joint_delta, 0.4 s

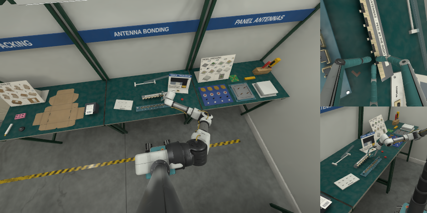R joints 43 39 -68 97 33 -60 101, 671 -146 34, 48 16 -86, 68 -68 26, 16, tips 0 -14 199, 13 7 200, -12 8 199. Torso joints 457. Base. Camera 37 -17 1160, 41 -6 -91, -16 -99 0

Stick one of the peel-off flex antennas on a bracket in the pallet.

R468529494515444592502485t500500500i495497499m503500499 B500500500
